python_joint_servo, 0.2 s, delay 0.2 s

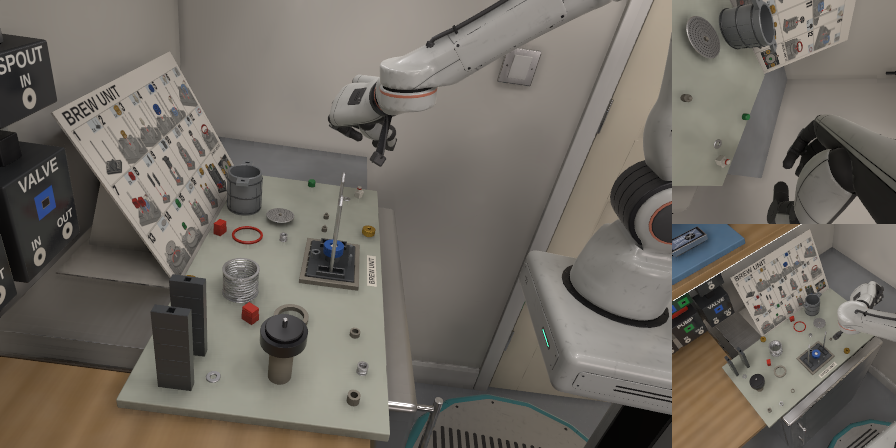R joints 3 7 123 -95 62 39, 530 -240 997, -30 -71 -64, 92 -39 0, 11, tips 24 43 155, 25 90 157, 9 61 105, -14 57 94, -30 55 85. Torso joints 478. Base. Camera 497 716 1342, 7 -86 -51, -98 -15 12
arm.servo_j([0.045, 0.116, 2.152, -1.656, 1.090, 0.675])
arm.gripper.move(0.011)
arm.move_thumb(0.024, 0.043, 0.155)
arm.move_index(0.025, 0.090, 0.157)
arm.move_middle(0.009, 0.061, 0.105)
arm.move_ring(-0.014, 0.057, 0.094)
arm.move_little(-0.030, 0.055, 0.085)
torso.move(0.478)
base.move(0.000, 0.000, 0.000)

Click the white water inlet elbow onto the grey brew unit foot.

arm.servo_j([0.052, 0.272, 2.208, -1.815, 1.042, 0.963])
arm.move_middle(0.009, 0.062, 0.105)
arm.move_little(-0.030, 0.055, 0.084)
